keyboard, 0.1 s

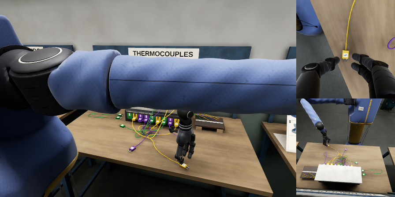R 175 601 663, 5 100 0, 63 -3 78, 34, tips 0 -29 177, 15 28 178, -15 28 178. Base. Camera 667, -1 38 92, 100 2 0

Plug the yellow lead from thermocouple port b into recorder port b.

> f9 w1
